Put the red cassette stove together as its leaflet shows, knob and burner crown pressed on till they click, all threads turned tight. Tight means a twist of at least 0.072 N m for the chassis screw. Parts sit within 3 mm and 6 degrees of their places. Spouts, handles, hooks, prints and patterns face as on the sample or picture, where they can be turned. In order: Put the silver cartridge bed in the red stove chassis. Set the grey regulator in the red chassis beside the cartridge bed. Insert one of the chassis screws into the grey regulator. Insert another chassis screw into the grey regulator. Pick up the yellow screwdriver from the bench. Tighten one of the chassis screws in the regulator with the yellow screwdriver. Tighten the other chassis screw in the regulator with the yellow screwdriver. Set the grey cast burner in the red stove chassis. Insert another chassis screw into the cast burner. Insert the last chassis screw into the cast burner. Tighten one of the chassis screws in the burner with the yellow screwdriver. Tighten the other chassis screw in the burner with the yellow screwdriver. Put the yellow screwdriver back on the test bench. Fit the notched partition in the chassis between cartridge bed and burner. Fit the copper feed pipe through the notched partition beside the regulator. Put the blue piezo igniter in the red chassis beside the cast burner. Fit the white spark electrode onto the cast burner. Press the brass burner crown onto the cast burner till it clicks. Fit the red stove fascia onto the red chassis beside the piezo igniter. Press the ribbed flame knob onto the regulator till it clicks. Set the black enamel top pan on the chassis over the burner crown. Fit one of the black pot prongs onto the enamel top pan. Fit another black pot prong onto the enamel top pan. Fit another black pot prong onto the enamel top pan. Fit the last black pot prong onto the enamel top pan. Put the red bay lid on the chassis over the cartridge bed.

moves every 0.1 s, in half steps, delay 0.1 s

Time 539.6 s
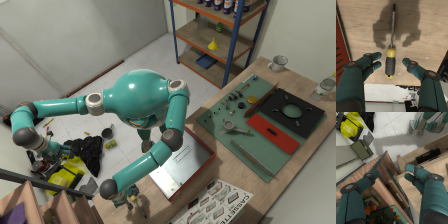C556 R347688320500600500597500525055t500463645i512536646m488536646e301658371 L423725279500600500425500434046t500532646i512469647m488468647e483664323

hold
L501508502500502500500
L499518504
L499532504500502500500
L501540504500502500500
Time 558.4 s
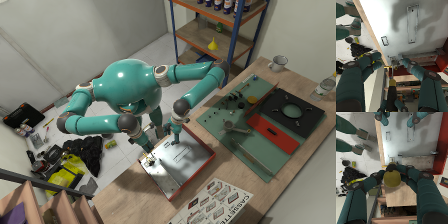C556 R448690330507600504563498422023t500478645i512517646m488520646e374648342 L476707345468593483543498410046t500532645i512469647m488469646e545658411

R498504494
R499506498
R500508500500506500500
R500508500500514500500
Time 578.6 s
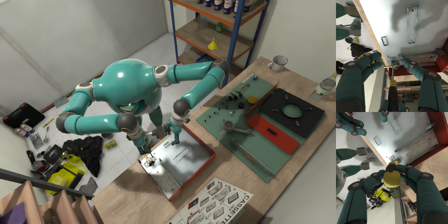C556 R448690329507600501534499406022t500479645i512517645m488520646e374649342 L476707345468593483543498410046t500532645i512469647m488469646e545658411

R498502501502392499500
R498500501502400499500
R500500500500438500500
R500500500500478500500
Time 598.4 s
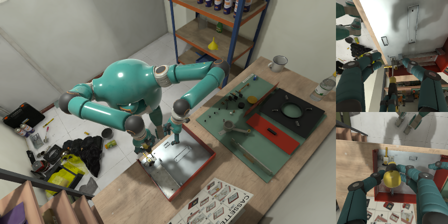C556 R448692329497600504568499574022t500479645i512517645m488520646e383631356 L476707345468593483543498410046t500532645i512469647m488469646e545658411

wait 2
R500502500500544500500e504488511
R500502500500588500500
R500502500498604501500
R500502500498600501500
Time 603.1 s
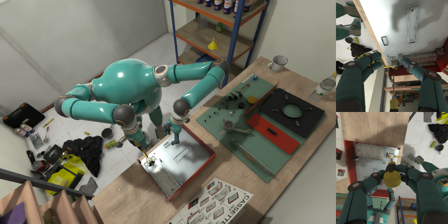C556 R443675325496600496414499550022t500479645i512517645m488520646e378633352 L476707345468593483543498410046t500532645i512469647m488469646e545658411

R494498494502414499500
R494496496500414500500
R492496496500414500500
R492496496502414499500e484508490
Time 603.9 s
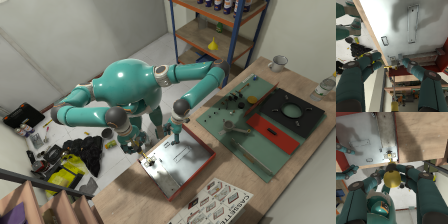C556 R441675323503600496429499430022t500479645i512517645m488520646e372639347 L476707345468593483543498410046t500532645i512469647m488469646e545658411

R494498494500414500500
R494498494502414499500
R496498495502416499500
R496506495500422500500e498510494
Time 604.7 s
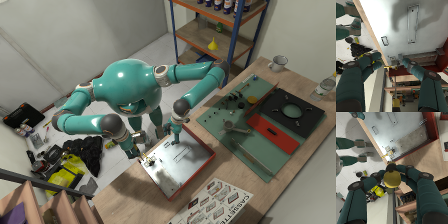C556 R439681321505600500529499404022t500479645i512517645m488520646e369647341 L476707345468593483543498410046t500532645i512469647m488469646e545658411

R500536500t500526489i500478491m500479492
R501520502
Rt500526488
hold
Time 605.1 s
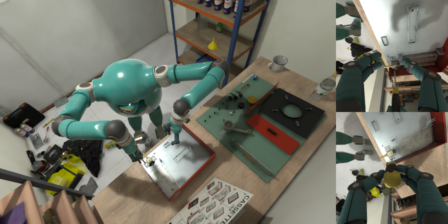C556 R439687321505600501532499405023t500478645i512517646m488520646e367650340 L476707345468593483543498410046t500532645i512469647m488469646e545658411

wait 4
R500504500
R498508501
R498510501
R498510501497500499500
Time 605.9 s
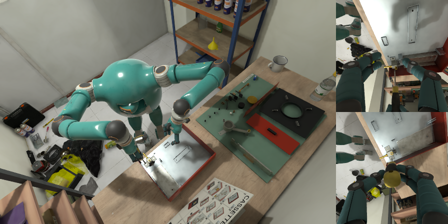C556 R438688321505600501532499405023t500478645i512517646m488520646e367650340 L476707345468593483543498410046t500532645i512469647m488469646e545658411

hold
hold
hold
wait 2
R500500500
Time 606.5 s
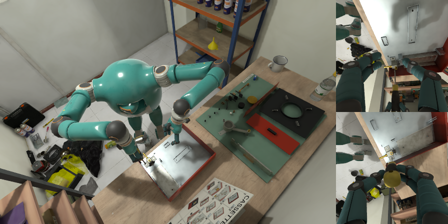C556 R438690321506600500532498405023t500478645i512517646m488520646e366651339 L476707345468593483543498410046t500532645i512469647m488469646e545658411

R502502499502500499500
R502506499
R500508500
R500508500500504500500
R500506500500512500500
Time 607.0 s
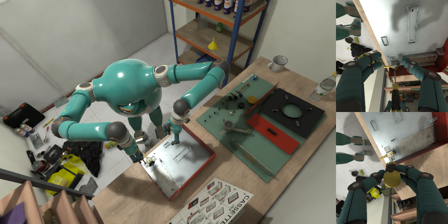C556 R438691321506600500532498405023t500478645i512517646m488520646e366652339 L476707345468593483543498410046t500532645i512469647m488469646e545658411

R500504500500526500500
R500502500500542500500
R500502500500572500500
R500502500498600501500e497474511
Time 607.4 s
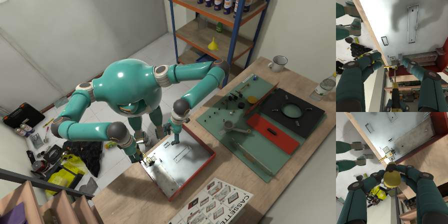C556 R438692321506600499506499400023t500478645i512517646m488520646e366650339 L476707345468593483543498410046t500532645i512469647m488469646e545658411

R502502499498612501500t500530485i500475488m500476489
R502502499500614500500t500534482i500472486m500473488
R502502499500616500500t500537479i500470484m500471486
R499502498498616501500
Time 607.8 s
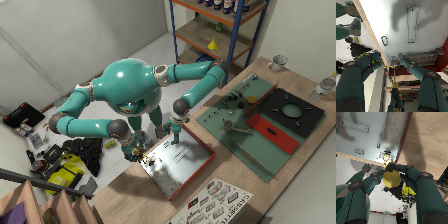C556 R439692320503600495430499429022t500478645i512517645m488519646e367645342 L476707345468593483543498410046t500532645i512469647m488469646e545658411

R499500498498616501500e514474517
R502500499498614501500
R500500500498614501500
R499500498500614500500
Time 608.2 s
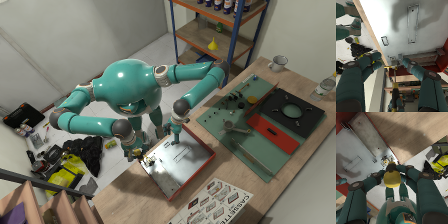C556 R439692320498600494400498497022t500479645i512517645m488519646e370642345 L476707345468593483543498410046t500532645i512469647m488469646e545658411

R499500498498616501500
R498500501498616501500
R498500501498616501500e511484513
R497502499498614501500
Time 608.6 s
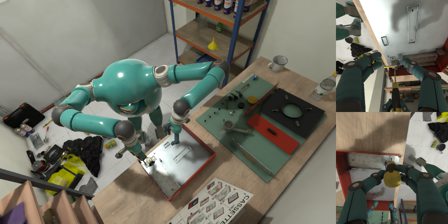C556 R438692320494600498442498582022t500479644i512517645m488519646e373638348 L476707345468593483543498410046t500532645i512469647m488469646e545658411

R500502500498614501500
R500502500498616501500e507484515
R498502501498616501500
R498502501498614501500
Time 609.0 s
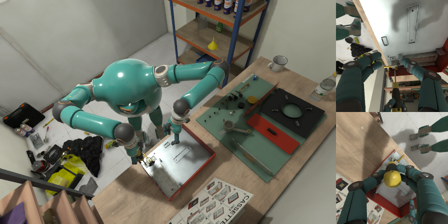C556 R438692320494600503526499597022t500479644i512517645m488519646e375634350 L476707345468593483543498410046t500532645i512469647m488469646e545658411

R498502501499614498500
R498502501499608498500
R498502501500568500500
hold
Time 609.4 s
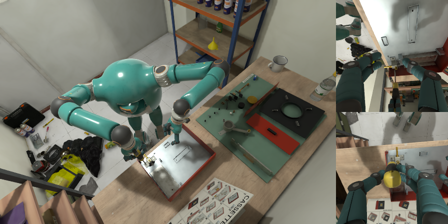C556 R438692320499600506587498549022t500479644i512517645m488519646e374632352 L476707345468593483543498410046t500532645i512469647m488469646e545658411

hold
hold
R500496500500492500500
R500492500500484500500
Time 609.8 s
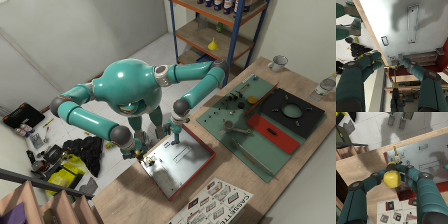C556 R438692320499600506589498545022t500479644i512517645m488519646e374632352 L476707345468593483543498410046t500532645i512469647m488469646e545658411

R500490500500480500500t500534482i500472486m500472487
R500492500500474500500t500529486i500476489m500477490
R502494499500444500500t500526489i500478491m500479492
R502496499502410499500e506510494
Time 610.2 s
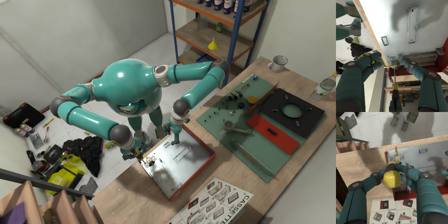C556 R438690320498600506578498562022t500479645i512517645m488520646e375633352 L476707345468593483543498410046t500532645i512469647m488469646e545658411

R501498497502396499500t500528487i500477490m500478491
R502498499500394500500t500532484i500474488m500475489
R502500499500392500500t500535481i500471486m500472487
R500500500503392501500t500537479i500470484m500471486
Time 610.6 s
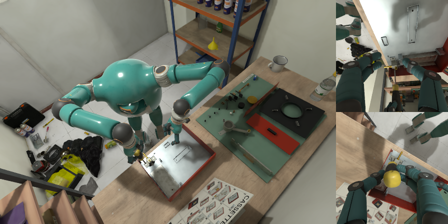C556 R438690320495600502512499599022t500478645i512517646m488519646e375635350 L476707345468593483543498410046t500532645i512469647m488469646e545658411

R502500499502392499500
R503500501502394499500
R501500502502392499500e489506493
R501498502500392500500
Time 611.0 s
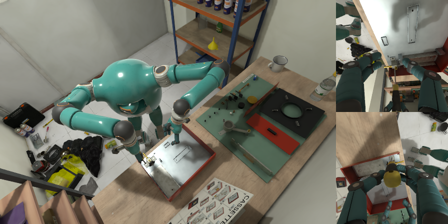C556 R438690320494600498444498583022t500479645i512517645m488519646e373638348 L476707345468593483543498410046t500532645i512469647m488469646e545658411

R501498502500394500500
R500500500502394499500
R500500500502392499500
R500500500502392499500
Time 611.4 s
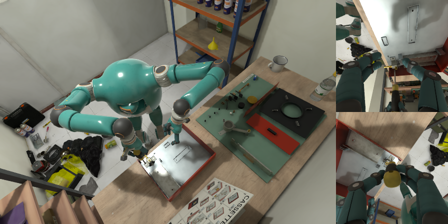C556 R439690320498600494401498516022t500479645i512517645m488519646e370640345 L476707345468593483543498410046t500532645i512469647m488469646e545658411

R501500502502392499500
R501500502500392500500e487512492
R499500503500394500500
R499498503502394499500
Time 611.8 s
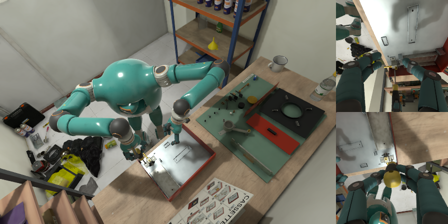C556 R439690320503600494427498432022t500479645i512517645m488519646e367645342 L476707345468593483543498410046t500532645i512469647m488469646e545658411

R498500501502392499500
R499500498500392500500
R499500498500392500500
R500500500500392500500
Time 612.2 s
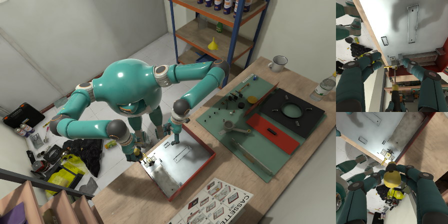C556 R438690321506600498500498400022t500479645i512517645m488519646e366650340 L476707345468593483543498410046t500532645i512469647m488469646e545658411

R498500501501392502500
R498500501503400501500e508512498
R500500500502438499500
hold
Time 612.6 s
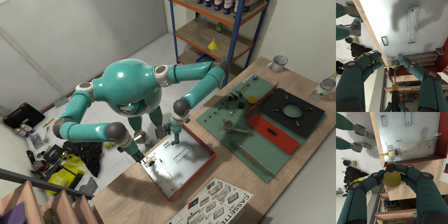C556 R438690321505600503568499426022t500479645i512517645m488519646e367653339 L476707345468593483543498410046t500532645i512469647m488469646e545658411

Rt500534482i500472486m500472487
R500500500500500500500t500529486i500476489m500476490
Rt500526488i500478490m500479491
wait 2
R496500501497500499500
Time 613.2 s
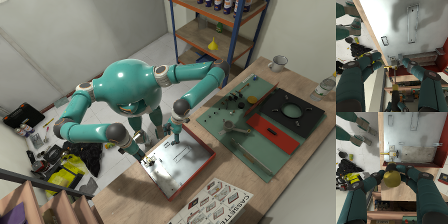C556 R438690321506600503571498429022t500478645i512517646m488520646e367653339 L476707345468593483543498410046t500532645i512469647m488469646e545658411

R494502502
R496506501
R500508500
R500508500500506500500
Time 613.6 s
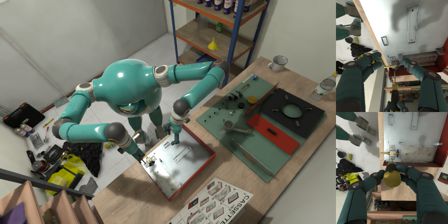C556 R438691321506600502571497429022t500478645i512517646m488520646e366654338 L476707345468593483543498410046t500532645i512469647m488469646e545658411

R500506500500514500500
R500504500498526501500
R502502499498540501500
R503502501500570500500
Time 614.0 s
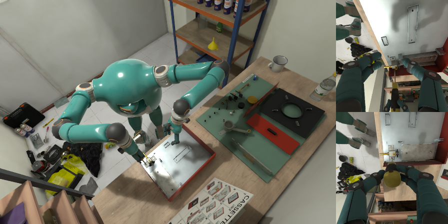C556 R438692321506600501562497422022t500478645i512517646m488520646e365654338 L476707345468593483543498410046t500532645i512469647m488469646e545658411

R503500501500600500500
R504500499498614501500t500528487i500477490m500478491e499476511
R504500499498616501500t500532484i500474488m500475489
R504500499498616501500t500535481i500471485m500472487
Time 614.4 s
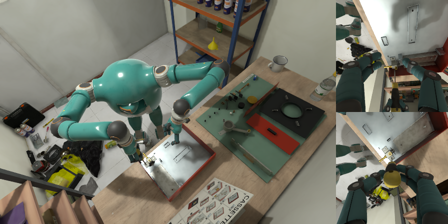C556 R438692321505600496489497401022t500478645i512517646m488520646e366649340 L476706345468593483543498410046t500532645i512469647m488469646e545658411

R503502497498616501500t500536479i500470484m500471485
R503502497497616499500m500471486e511476513
R501500497497616499500t500536480
R501500497500616500500
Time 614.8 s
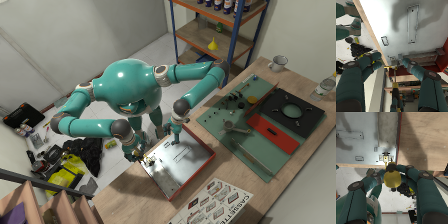C556 R439692320501600493417497445022t500479644i512517645m488519646e369644343 L476707345468593483543498410046t500532645i512469647m488469646e545658411

R501500496500616500500
R499502496498616501500e517482513
R497502497498616501500
R497502497498616501500
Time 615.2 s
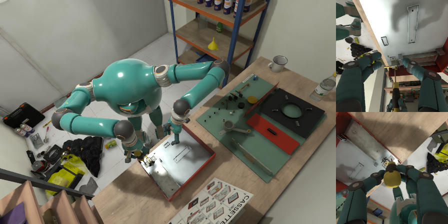C556 R439692319496600495402497518022t500479644i512517645m488519646e371642345 L476707345468593483543498410046t500532645i512469647m488469646e545658411

R497502497498616501500
R497502499498616501500
R497502499498616501500e506484513
R496502499498616501500
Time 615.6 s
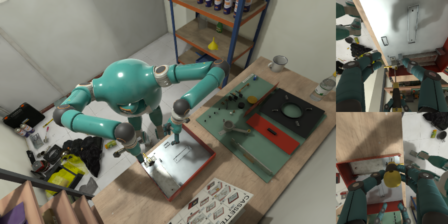C556 R438692319494600500451497587022t500479644i512517645m488519646e374640347 L476707345468593483543498410046t500532645i512469647m488469646e545658411

R496502501498616501500
R496502501498614501500
R496502501498616501500
R496502501498616501500e492478515
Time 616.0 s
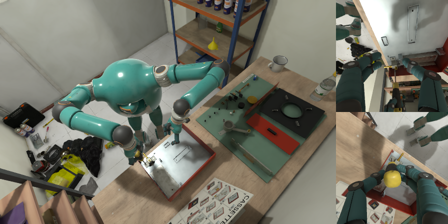C556 R437692319496600505535497593022t500479644i512517645m488519646e374636349 L476707345468593483543498410046t500532645i512469647m488469646e545658411

R497502503497608499500
R499502503498568501500
R499502498500524500500
R499502498
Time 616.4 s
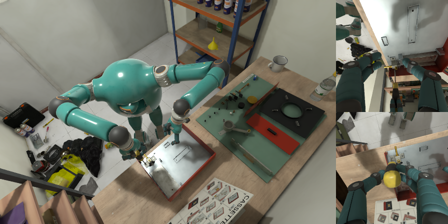C556 R437692320500600506589497545022t500479644i512517645m488519646e373632352 L476707345468593483543498410046t500532645i512469647m488469646e545658411

hold
hold
R500502500
hold
R500498500501492502500
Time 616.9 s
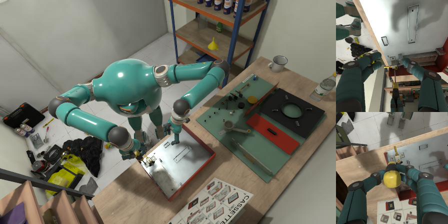C556 R437692320501600507589496545022t500479644i512517645m488519646e372632352 L476707345468593483543498410046t500532645i512469647m488469646e545658411

R500494500501484502500
R499490498500482500500t500531484i500473487m500474488
R501490497500476500500t500526488i500478490m500479491
R502494499500444500500t500526489
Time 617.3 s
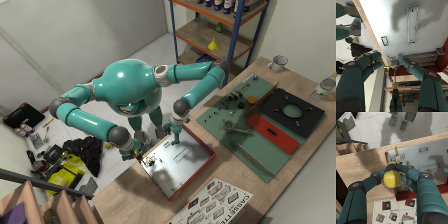C556 R437691320500600507584497555022t500479644i512517645m488519646e373633351 L476707345468593483543498410046t500532645i512469647m488469646e545658411

R502496499500410500500
R503498497502396499500t500528487i500477489m500478490
R504500499502394499500t500532484i500474488m500475489e508514491
R504500499502392499500t500535481i500471486m500472487
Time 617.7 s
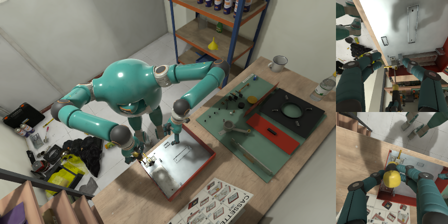C556 R437690319496600505532497595022t500478645i512517645m488519646e374636349 L476707345468593483543498410046t500532645i512469647m488469646e545658411

R504498501502392499500t500537479i500470484m500471486
R504500501500392500500
R503500501500392500500
R503498501502392499500
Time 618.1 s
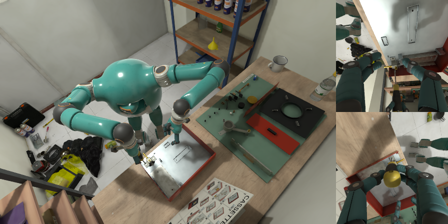C556 R438690319494600500453497588022t500479645i512517645m488519646e374639347 L476707345468593483543498410046t500532645i512469647m488469646e545658411

R503500501502394499500e492506494
R503500503500394500500
R501498504500392500500
R501500502502392499500
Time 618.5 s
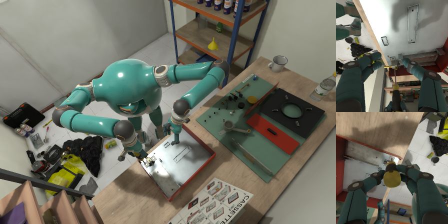C556 R439690320496600495404497526022t500479644i512517645m488519646e372641345 L476707345468593483543498410046t500532645i512469647m488469646e545658411

R501500502502392499500
R499500504500392500500
R499500504500394500500
R499500503503394501500e487514492
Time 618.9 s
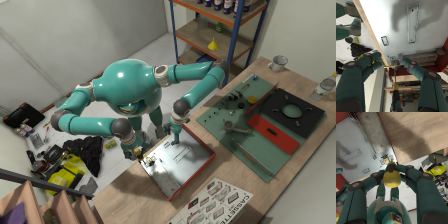C556 R439690320501600493415497448022t500479644i512517645m488519646e368645342 L476707345468593483543498410046t500532645i512469647m488469646e545658411

R499500503503392501500
R497500503502392499500
R496498501502392499500
R496498499500392500500
